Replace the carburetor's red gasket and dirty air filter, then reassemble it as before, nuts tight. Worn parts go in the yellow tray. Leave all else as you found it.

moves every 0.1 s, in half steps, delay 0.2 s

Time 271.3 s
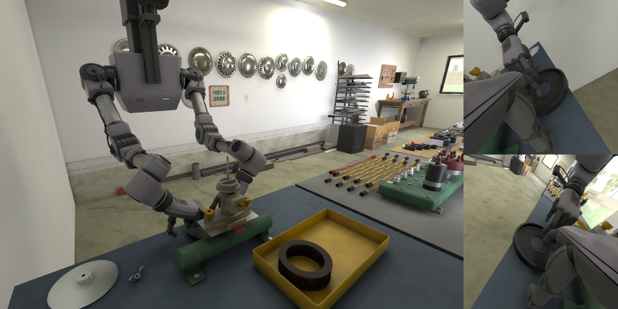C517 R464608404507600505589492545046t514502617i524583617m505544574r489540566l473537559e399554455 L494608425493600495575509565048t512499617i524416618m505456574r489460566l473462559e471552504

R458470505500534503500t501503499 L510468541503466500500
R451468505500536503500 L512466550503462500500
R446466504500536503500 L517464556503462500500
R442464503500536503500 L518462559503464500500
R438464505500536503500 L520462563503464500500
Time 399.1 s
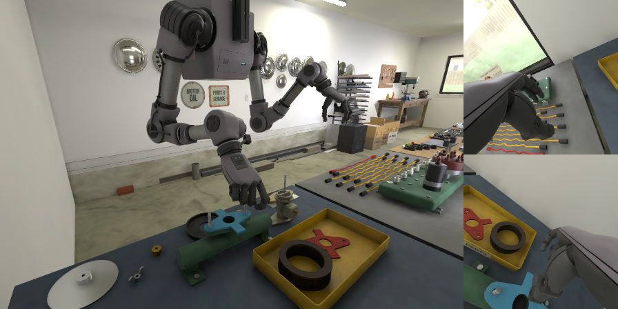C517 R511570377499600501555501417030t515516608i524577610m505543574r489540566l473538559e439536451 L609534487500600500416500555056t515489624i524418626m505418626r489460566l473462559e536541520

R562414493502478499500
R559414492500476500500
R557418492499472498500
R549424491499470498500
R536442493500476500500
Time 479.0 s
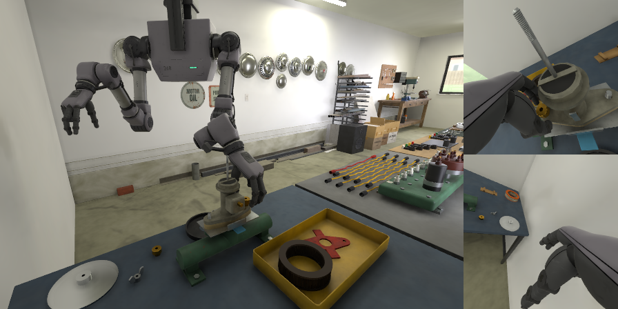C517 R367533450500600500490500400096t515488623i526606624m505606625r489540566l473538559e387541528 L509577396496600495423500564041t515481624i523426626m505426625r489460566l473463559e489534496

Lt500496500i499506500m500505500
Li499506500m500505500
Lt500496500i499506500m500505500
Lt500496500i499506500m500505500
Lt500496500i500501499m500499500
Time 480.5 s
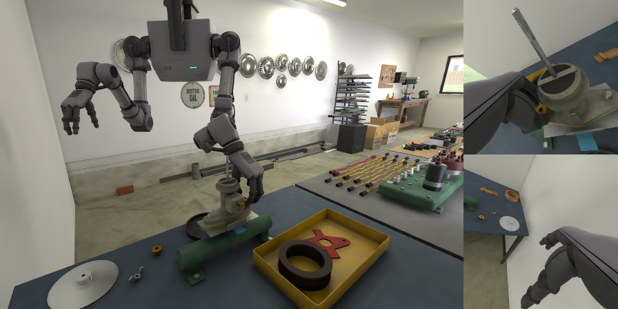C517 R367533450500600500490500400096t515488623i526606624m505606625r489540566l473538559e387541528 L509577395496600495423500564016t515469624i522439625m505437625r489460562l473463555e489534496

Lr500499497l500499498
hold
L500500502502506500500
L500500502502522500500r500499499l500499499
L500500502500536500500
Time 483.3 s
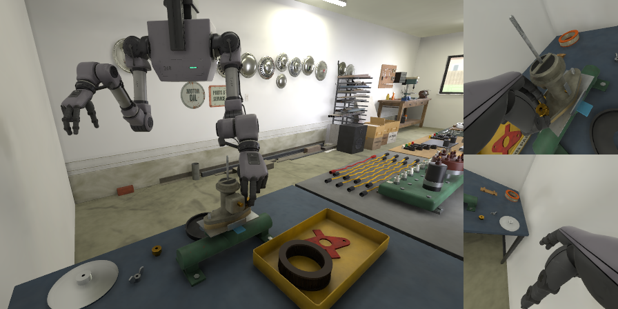C517 R367533450500600500490500400096t515488623i526606624m505606625r489540566l473538559e387541528 L509577396494600499485500599027t515475624i522433626m505432625r488458557l472461551e503537501

Lt500510501i501491501m500490501r500501505l500501504
Lt500509500i501492500m500492500r500501504l500501504
Lt500506500m500496500
Lm500499500r500500501
Lm500501500r500500501
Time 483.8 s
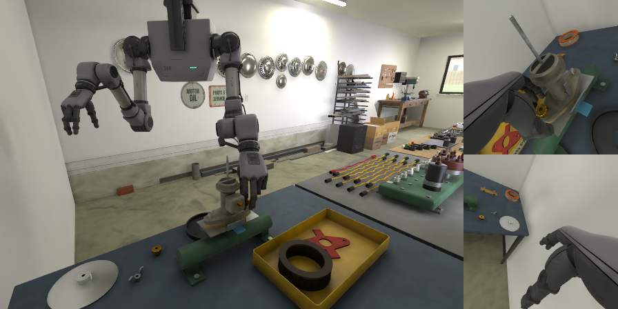C517 R367533450500600500490500400096t515488623i526606624m505606625r489540566l473538559e387541528 L509577396494600499485500599058t515489624i524417625m505415625r489460565l473462559e503537501

hold
L502500496498490502500
L505500493497476508500
L505500491497470510500
L505500491497468510500
L505500491495468513500
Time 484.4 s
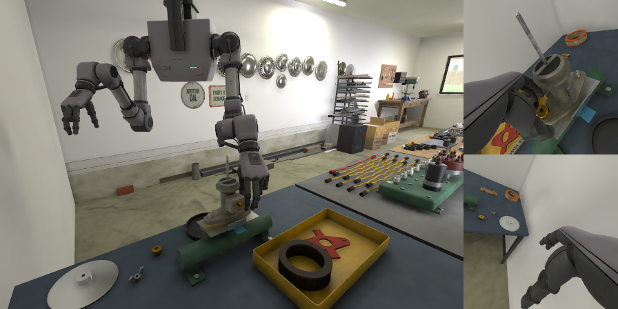C517 R367533450500600500490500400096t515488623i526606624m505606625r489540566l473538559e387541528 L510577395489599496472501596060t515491625i524416625m505416625r489460566l473462559e502537501

L505502493495468513500
L507502491497476508500
L509500485
L521500488
L536500494
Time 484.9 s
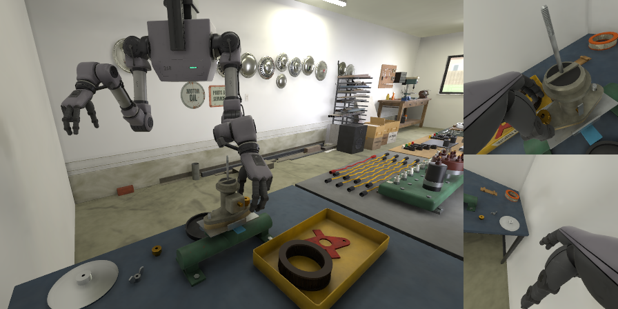C517 R367533450500600500490500400096t515488623i526606624m505606625r489540566l473538559e387541528 L511577392482598490451500587060t515491625i524416625m505416625r489460566l473462559e501536500

L539500488
L531498471t499494500
L510496459t500492500
L486496459t503489500
L465498473500500500500t506490500
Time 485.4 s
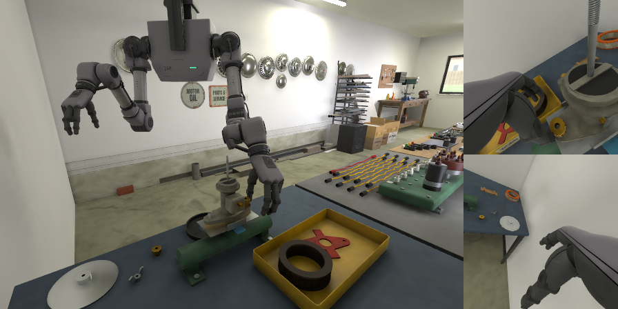C517 R367534450500600500490500400096t515488623i526606624m505606625r489540566l473538559e387541528 L518578388482598491451500587067t511498624i524416625m505416625r489460566l473462559e506535496

L453498491t511487501
L453498509t515487501
L460498526t518491502
L477500530t522497502
L497504526t522507503
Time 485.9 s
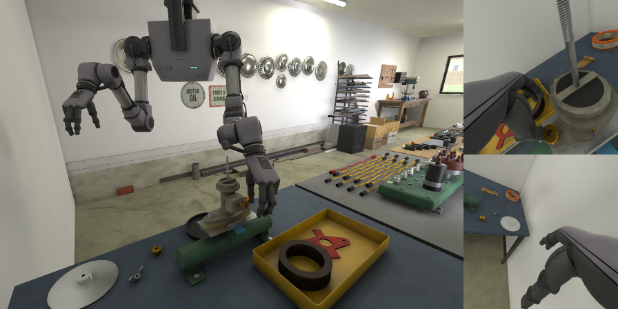C517 R368534450500600500490500400096t515488623i526606624m505606625r489540566l473538559e387541528 L514577387484598491453500588050t500481622i524416625m505416625r489460566l473462559e502534493

L513504511t522512503
L519502492t519516502
L512502475t515518501
L496502462t512515500
L476500462t510511500
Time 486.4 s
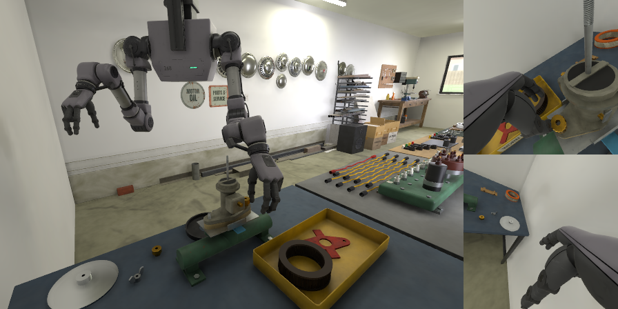C517 R367534450500600500490500400096t515488623i526606624m505606625r489540566l473538559e387541528 L519578390483598491452500588053t517483624i524416625m505416625r489460566l473462559e506535497

L455500470
L443500492t514502500
L441502512t519500501
L452504527t523502501
L467506535t522507501
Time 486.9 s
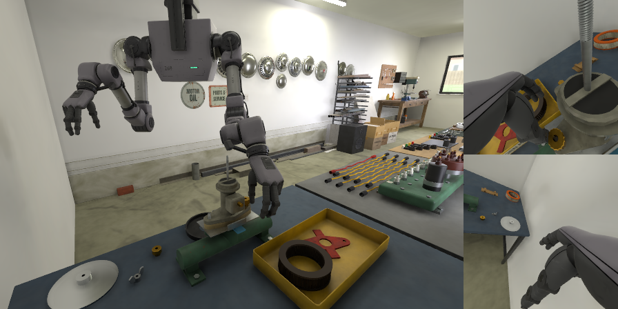C517 R368534450500600500490500400096t515488623i526606624m505606625r489540566l473538559e387541528 L516577385485598492453500588060t504491623i524416625m505416625r489460566l473462559e504533492

L471498529500488504500t521513501
L472488517502482502500t519519501
L469484509504476500500t519520501
L479488508505468493500t512507499
L492496517509464489500t494497500
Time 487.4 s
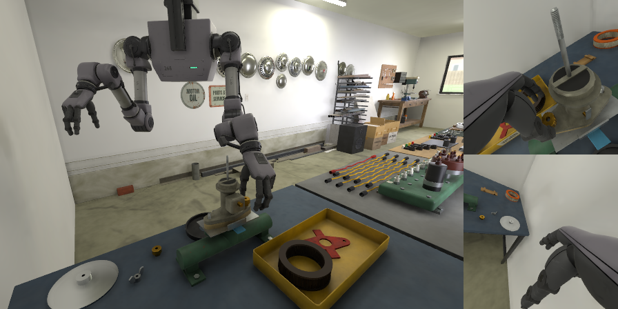C517 R367533450500600500490500401096t515488623i526606624m505606625r489540566l473538559e387541528 L512576392485598491448500585064t521495624i524416625m505416625r489460566l473462559e501536498

L490504521509464489500t490493500
L491510515507470491500t490493500
L495516509505478493500
L498516504504488496500
hold
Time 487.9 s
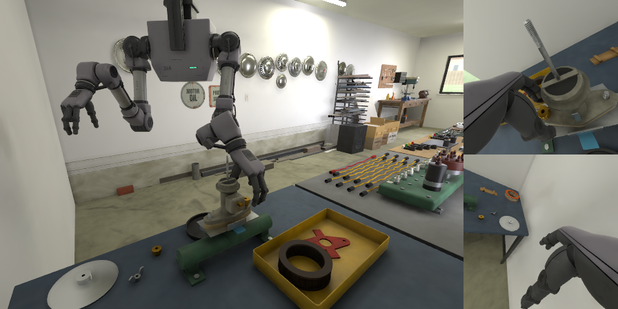C517 R367533450500600500490500400096t515488623i526606624m505606625r489540566l473538559e387541528 L510576396495600494425500566061t516492624i524416625m505416625r489460566l473462559e491535497

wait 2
Lt500498500i500501500m500501500
Lt500495500i500505500m500504500
Lt500495500m500505500
Lt500495500i499505500m500505500
Lt500496500i500505500m500505500
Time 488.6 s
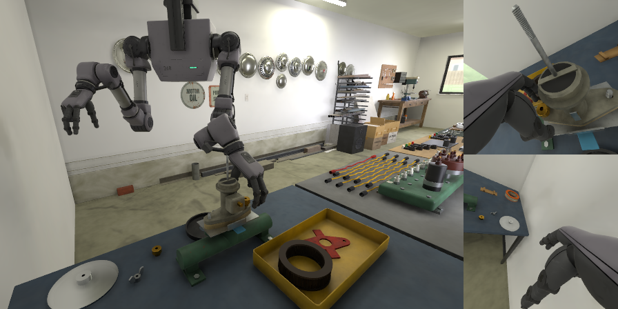C517 R367533450500600500490500400096t515488623i526606624m505606625r489540566l473538559e387541528 L510578396497600495423500564057t515490624i524417625m505417625r489460566l473462559e489534496

Lt500496500i500505500m500505500
Lt500496500i500505500m500505500
Lt500496500i500505500m500505500
Lt500496500i500504500m500505500
Lt500496500i500504500m500505500
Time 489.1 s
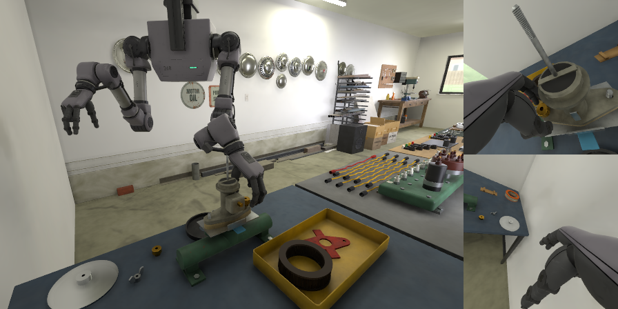C517 R367533450500600500490500400096t515488623i526606624m505606625r489540566l473538559e387541528 L510577396497600495423500564043t515483624i523425625m505425625r489460566l473462559e489534496

Lt500496500i500504500m500505500
Lt500496500i500504500m500505500
Lt500496500i500504500m500505500
Lt500496500i500504500m500505500
Lt500496500i500504500m500505500
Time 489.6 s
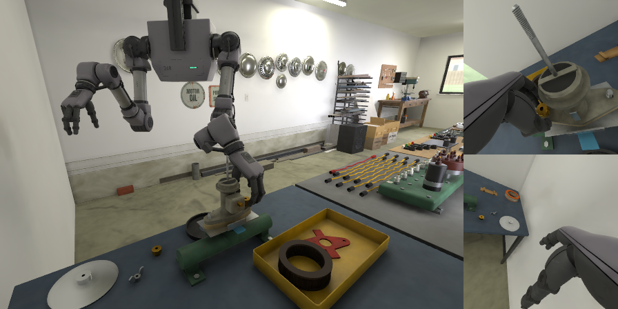C517 R367533450500600500490500400096t515488623i526606624m505606625r489540566l473538559e387541528 L510578396497600495423500564030t515477624i522432625m505433625r489460566l473462559e489534496

Lt500496500i500500501m500505500
Lt500496500i500499500m500499500
Li500503499m500503499
Lt502478493i499513496m500512494r500500498l500500499
Lt504463482i498522492m500521489r500500497l500500497
Lt504463482
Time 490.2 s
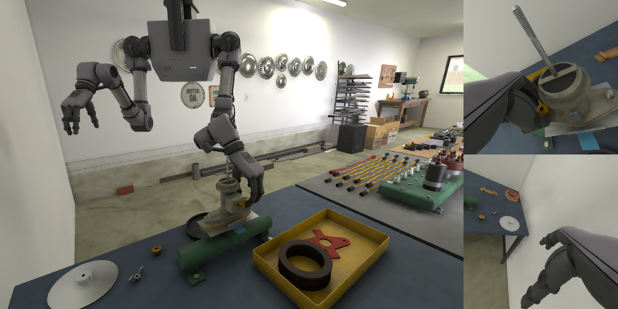C517 R367533450500600500490500400096t515488623i526606624m505606625r489540566l473538559e387541528 L510577396497600495423500564021t515472624i522434626m505437626r489460566l473462559e489534496

Lt504469486i499518493m500516492r500500497
Lr500500497l500500498
Ll500500498
Lr500500497l500500498
Ll500499498
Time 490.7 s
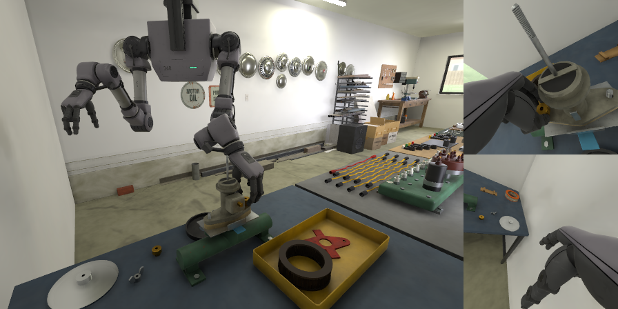C517 R367533450500600500490500400096t515488623i526606624m505606625r489540566l473538559e387541528 L510578396497600495423500564017t515469624i522436625m505439625r489460562l473462556e489534496

hold
L500500500500504500500r500499498l500499498
L500500500500518500500
L500500500500532502500
L500500500500538502500r500499499l500499499
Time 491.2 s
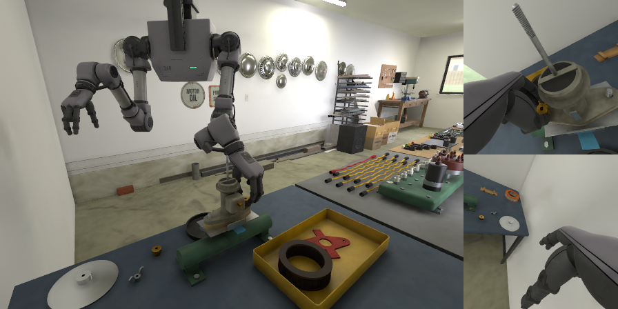C517 R367533450500600500490500400096t515488623i526606624m505606625r489540566l473538559e387541528 L510578396497600495425501566017t515469624i522436625m505439625r488459558l473461552e490534496

L500500498500540500500
L500500498500540500500
L500498500500540500500
L500500500500538500500
L498500498500540500500
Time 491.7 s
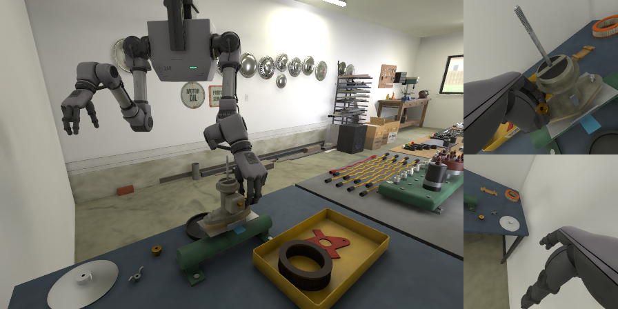C517 R367533450500600500490500400096t515488623i526606624m505606625r489540566l473538559e387541528 L510578396495600497452500588017t515470624i522436625m505439625r488458557l472460551e495536500

L498498498500540502500
L498498500500536502500
L498498500500522500500
hold
Lt505465483i498520492m500518491r500499499
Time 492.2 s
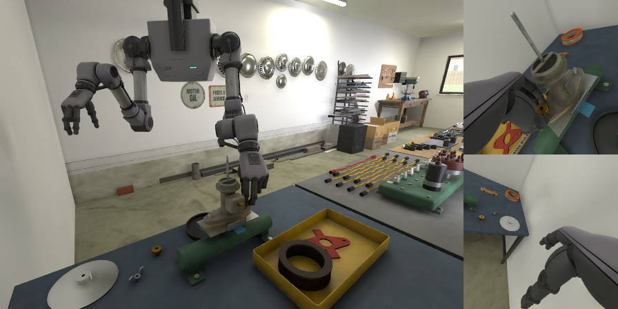C517 R367533450500600500490500400096t515488623i526606624m505606625r489540566l473538559e387541528 L510578396494600499484500599017t515469624i522436625m505439625r488458557l472460551e502537501

Lt506461480i498522491m500520490
Lt507459478i498524491m500521489
Lt503479492i499512496m500511495
Lt500501500i500500499m500501500r500501501
Li500499500m500499500
L498500500t500501500
Li500499500m500500499
Lt500501500m500499500
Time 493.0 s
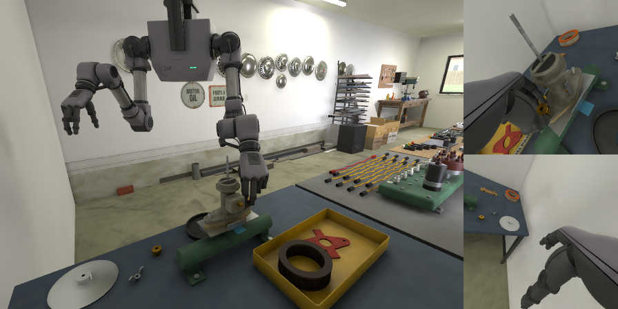C517 R367533450500600500490500400096t515488623i526606624m505606625r489540566l473538559e387541528 L510577396494600499486500599020t515472624i522434625m505438625r488458556l472460551e503537501

Lt500505500i500495500m500494500r500500501l500500501
Lt501509500i501492500m500488500r500501505l500501504
Lt501510500i501489500m500484499r500501505l501502505
Lt500510500i501489500m500488500r500501506l500502505
Lt500510500i501489500m500491500r500501505l500501504
Lt500508500m500494500l500500503
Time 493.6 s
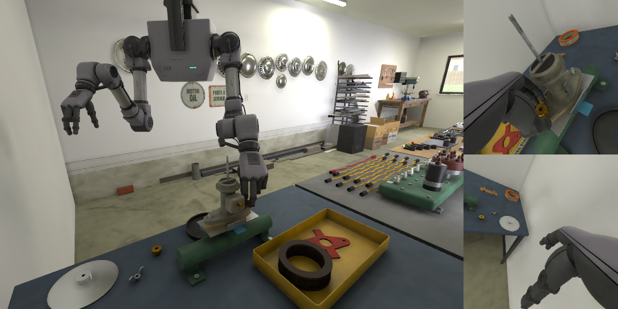C517 R367533450500600500490500400096t515488623i526606624m505606625r489540566l473538559e387541528 L509578396494600499486500599039t515480624i523426625m505426625r488459561l473461555e503537501

Li500497500
Lr500500501
hold
hold
L502500498498492504500
L503500494497478508500
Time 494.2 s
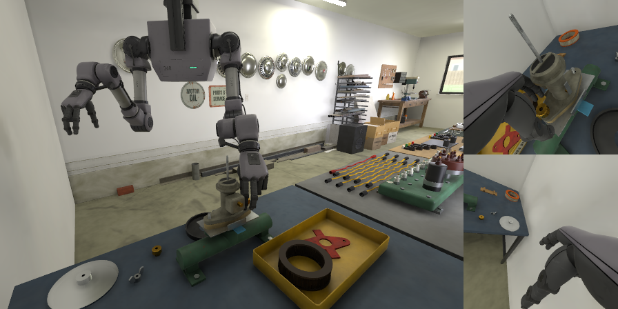C517 R367533450500600500490500400096t515488623i526606624m505606625r489540566l473538559e387541528 L509578396494600499485500599060t515490624i524416625m505415625r489460566l473462559e503537501

L505500491497470510500
L503498490497468512500
L503498492497468512500
L503500492495466511500
L505502489497476508500
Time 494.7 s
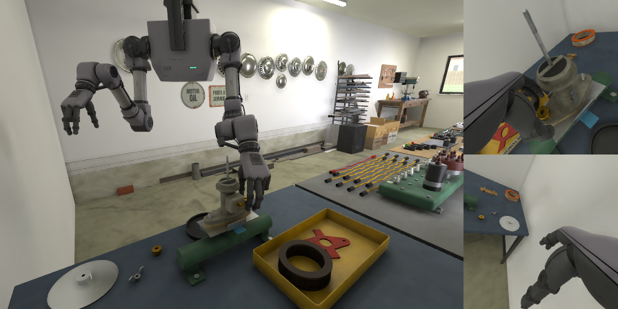C517 R367533450500600500490500400096t515488623i526606624m505606625r489540566l473538559e387541528 L510577394487599495467500594060t515490624i524416625m505415625r489460566l473462559e502537500

L509500487498488504500
L521498488
L534500495
L539500488
L536500474t498494501
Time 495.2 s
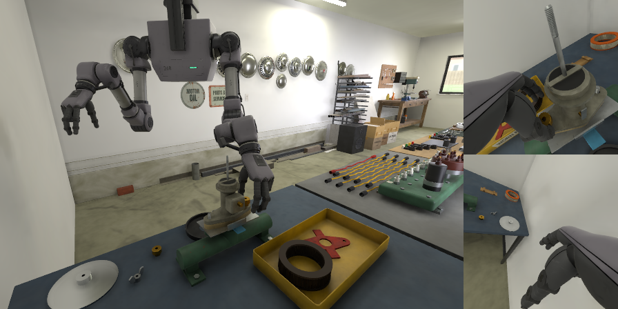C517 R367533450500600500490500400096t515488623i526606624m505606625r489540566l473538559e387541528 L512577391482598490450500587062t516493624i524416625m505415625r489460566l473462559e502536498

L514498460t497491501
L494496454t499486501
L472494465t503480501
L460494480t508475501
L459494496t514472501
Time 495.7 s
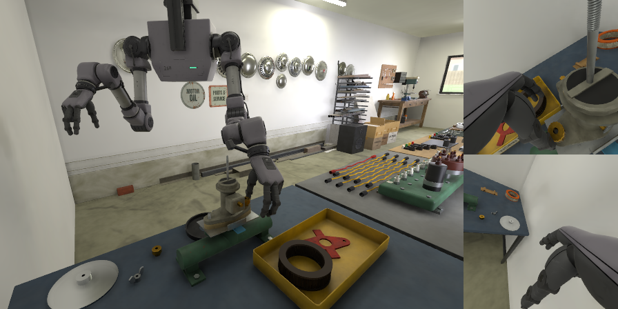C517 R367534450500600500490500400096t515488623i526606624m505606625r489540566l473538559e387541528 L517578387482598492451498587077t507507623i524416625m505415625r489460566l473462559e505533493

L467494513t520472501
L484496520t525474500
L506496518t525477499
L522496502t524482499
L528494483t520485499
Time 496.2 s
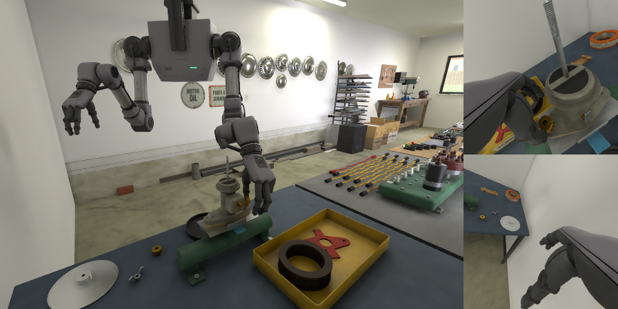C517 R367534450500600500490500400096t515488623i526606624m505606625r489540566l473538559e387541528 L513578391483598492452499588059t503489622i524416625m505415625r489460566l473462559e502535497

L521492464t515486499
L507492447t511483498
L487490445t509478498
L467490453t510471498
L457490468t513466498
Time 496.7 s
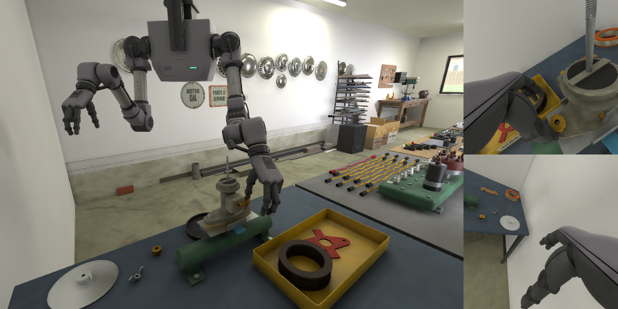C517 R367534451500600500490500400096t515488623i526606624m505606625r489540566l473538559e387541528 L518579389483598493452498588070t518501624i524416625m505415625r489460566l473462559e506534495

L454490486t518464497
L462492504t523463496
L477494514t526464496
L487488509496490502500t525469495
L486476497498484500500
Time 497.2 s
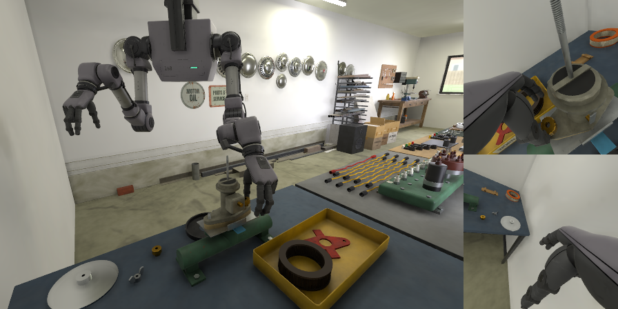C517 R368534450500600500490500400096t515488623i526606624m505606625r489540566l473538559e387541528 L513578390484598493453499588063t505493623i524416625m505415625r489460566l473462559e502535495

L481472490500476498500t519480496
L477474492501468494500t517483497
L480480498505464491500t514484497
L489492509509464489500t506491498
L492510517509470491500t492516503
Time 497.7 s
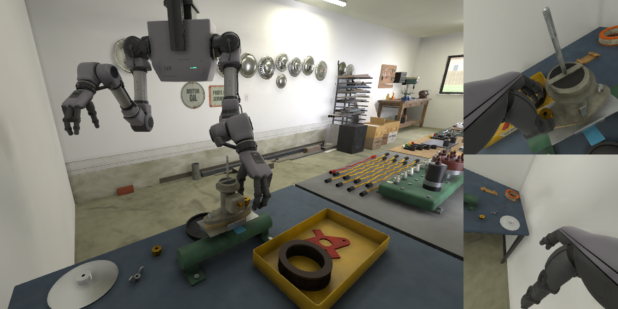C517 R367533450500600500490500401096t515488623i526606624m505606625r489540566l473538559e387541528 L511576393487599492441499581047t526477623i524416625m505415625r489460566l473462559e497536498

L493518511505476493500t489522504
L496516504504486496500t488520502
L498508502502494498500t492510500
L500502500t495504500
hold
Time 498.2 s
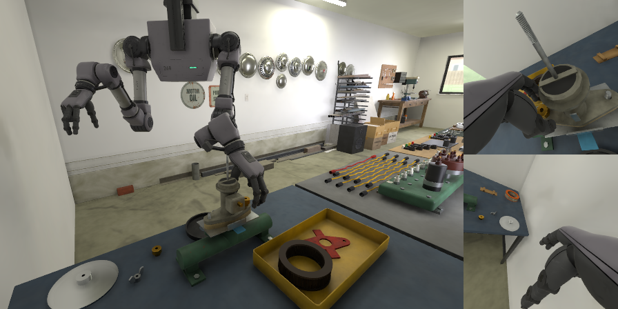C517 R367533450500600500490500400096t515488623i526606624m505606625r489540566l473538559e387541528 L509577396496600495423500564056t520486624i524416625m505415625r489460566l473462559e490534496

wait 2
Lt500499500i500501500
Lt500495500i500504500m500504500
Li500505500m500505500
Lt500495500i500505500
Lt500496500i500505500m500504500
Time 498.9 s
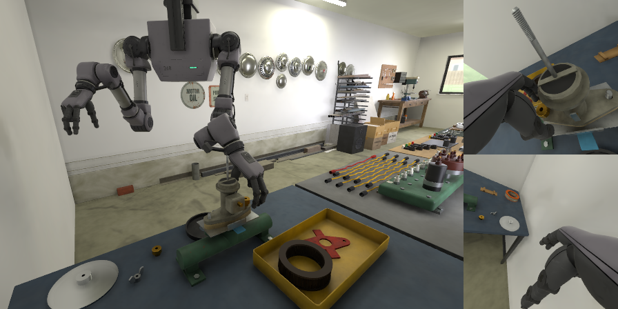C517 R367533450500600500490500400096t515488623i526606624m505606625r489540566l473538559e387541528 L509577396496600495423500564055t515488624i524418625m505417625r489460566l473462559e489534495

Lt500496500i500505500m500504500
Lt500496500i500505500m500504500
Lt500496500i500505500m500504500
Lt500496500i500505500m500504500
Lt500496500i500505500m500504500
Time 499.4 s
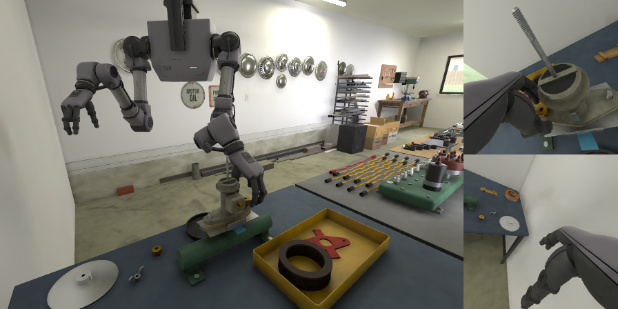C517 R367533450500600500490500400096t515488623i526606624m505606625r489540566l473538559e387541528 L509577396496600495423500564042t515482624i523426625m505424625r489460566l473462559e489534496

Lt500496500i500505500m500504500
Lt500496500i500505500m500504500
Lt500496500i500505500m500504500
Lt500496500i500505500m500504500
Lt500496500i500505500m500504501
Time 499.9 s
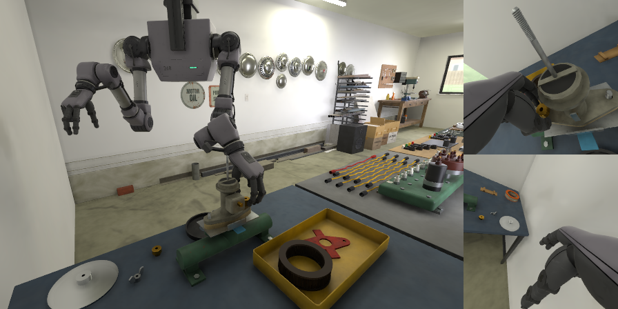C517 R367533450500600500490500400096t515488623i526606624m505606625r489540566l473538559e387541528 L509577396496600495423500564029t515476624i522434625m505430625r489460566l473462559e489534496

Lt500495500i500501500m500504501
Lt500495500i500499500m500505500
Lt500501500m500506500
Lt500496499i500503499m500502499
Lt502477492i499513496m500510495r500500498l500500499
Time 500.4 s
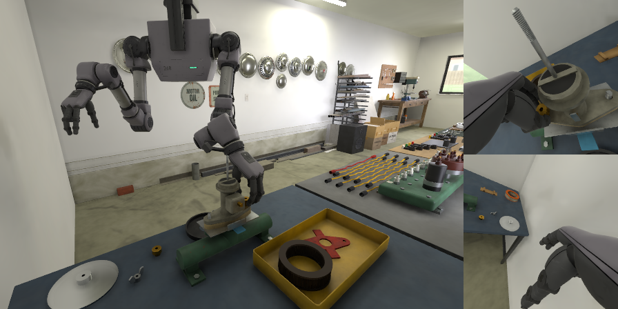C517 R367533450500600500490500400096t515488623i526606624m505606625r489540566l473538559e387541528 L509577396496600495423500564021t515472625i522435626m505436626r489460566l473462559e489534495

Lt504464484i498519493m500516491r500500497l500500497
Lt504464484m500517492
Li498518493m500517492r500500497
Lt504465484i498519493m500518492r500500497l500500498
Lt505464483m500518491l500500498
Lt505463482i498520492m500519491r500500497l500500498
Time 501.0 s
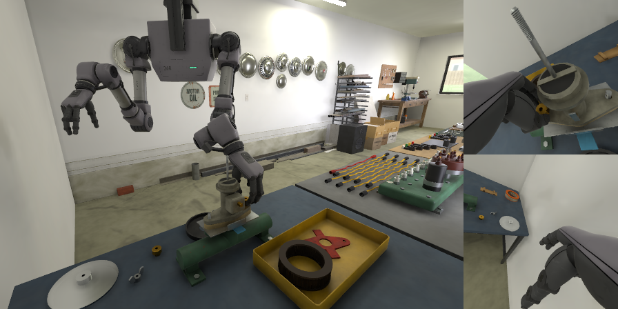C517 R367533450500600500490500400096t515488623i526606624m505606625r489540566l473538559e387541528 L509577396496600495423500564017t515469624i522437625m505437625r489460563l473462556e489534495

Ll500499498
L500500502500502500500t505462481r500499497l500499498
L500500502500516500500t505461480m500520490l500499498
L502500502502532500500i498521491r500499498l500499498
L502500502502538500500t506457476i498524490m500522488r500499499
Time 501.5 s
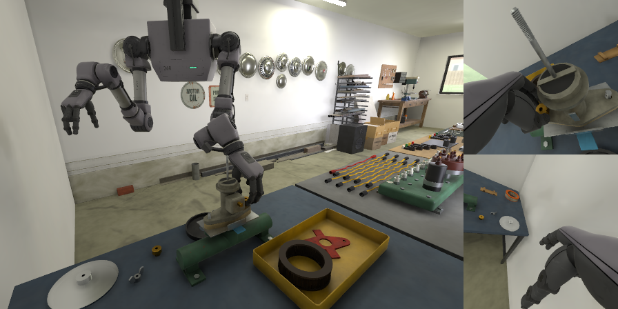C517 R367533450500600500490500400096t515488623i526606624m505606625r489540566l473538559e387541528 L509577396496600495423500564017t515469624i522438625m505437625r488459558l473461553e489534496

L502500500500540500500t506456475i498525489m500523488r500499499l500499499
L502500500500540500500r500499499
L502500502500540500500r500499499
L502500500500540500500
L502500500500540500500
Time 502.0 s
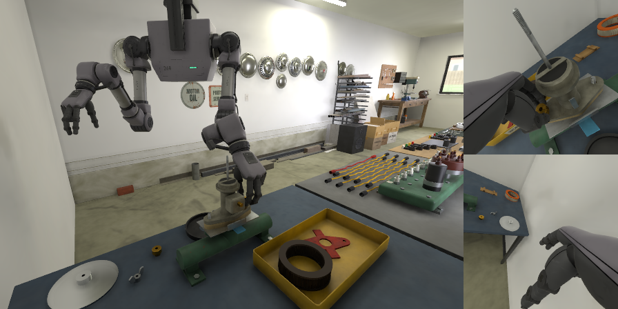C517 R367533450500600500490500400096t515488623i526606624m505606625r489540566l473538559e387541528 L509577396495600497448500585016t515469624i522438625m505437625r488458556l472460551e494536499

L502500500500540502500
L502500500500538502500
L502498500500524500500
hold
L502500500500502500500
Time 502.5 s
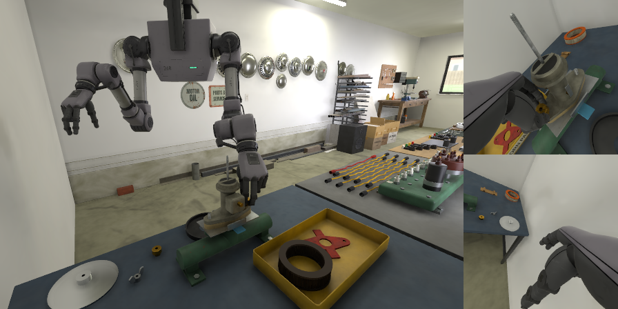C517 R367533450500600500490500400096t515488623i526606624m505606625r489540566l473538559e387541528 L509577396494600499481500598016t515469624i522438625m505437625r488457556l472460551e502537501

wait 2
Lt503475491i499513496m500512495
Lt500501500i500501500m500501500
Li500499500m500499500
L500500500
Lt500499500i500499500m500499500
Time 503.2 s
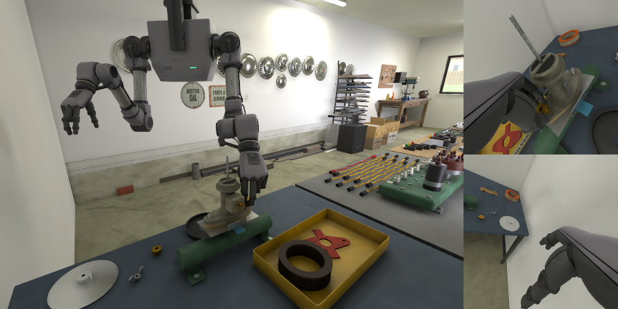C517 R367533450500600500490500400096t515488623i526606624m505606625r489540566l473538559e387541528 L509577396494600499485500599018t515470624i522437626m505436625r488457556l472460551e503537501

Lt500500499m500499500
Lt500504499i500496499m500495499r500500501
Lt500508499i501491499m500492499r500502505l500501504
Lt500511500i501488500m500490500r500503506
Lt500510501i501489501m500490501r500502507l500501505
Lt500510501i501490501m500490501r500501505l500501504
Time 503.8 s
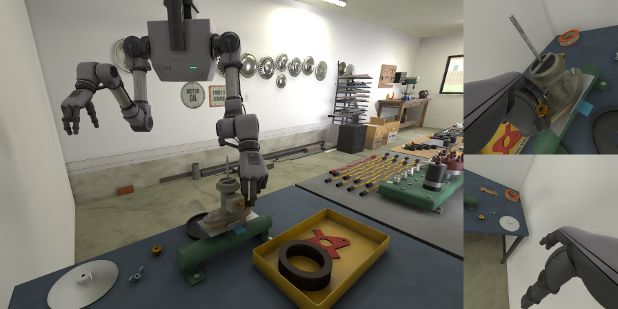C517 R367533450500600500490500400096t515488623i526606624m505606625r489540566l473538559e387541528 L509577396494600499485500599033t515477623i523429625m505429625r488458559l472461553e503537501

Lt500509501i501492500m500491500r500500504l500501504
Lt500506500
Lm500498500
hold
hold
